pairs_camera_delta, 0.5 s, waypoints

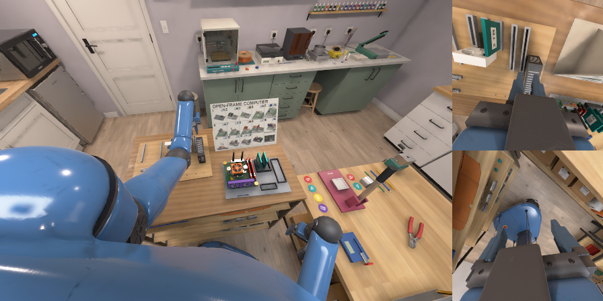R 317 384 649, 0 62 79, 82 45 -36, 94. L -189 -112 896, 1 62 79, 99 -13 10, 20. Base. Head 20 52. Camera 1644, 0 -61 -79

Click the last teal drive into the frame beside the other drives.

L: position x=-103 y=-19 z=+38 rotation rx=+0.4 ry=-0.7 rz=-0.4 | base forward=+0 left=+0 turn_left=+0.0 | head pan=-0.1 tilt=+0.0
